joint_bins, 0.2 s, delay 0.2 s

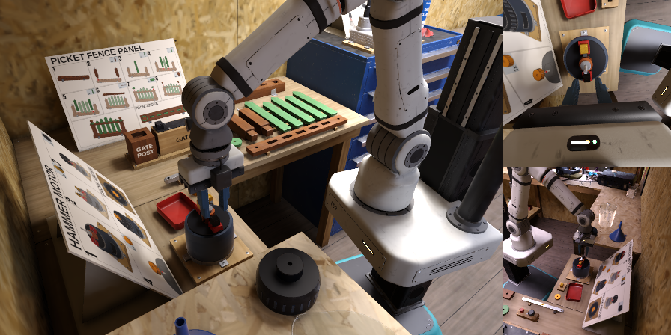R joints -5 16 110 0 54 81, 524 41 156, 0 0 -100, -97 -24 0, 30. Torso joints 381. Camera 636 533 614, -29 -76 -58, -94 34 2

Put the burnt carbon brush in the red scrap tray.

128 132 132 128 120 128 53 128
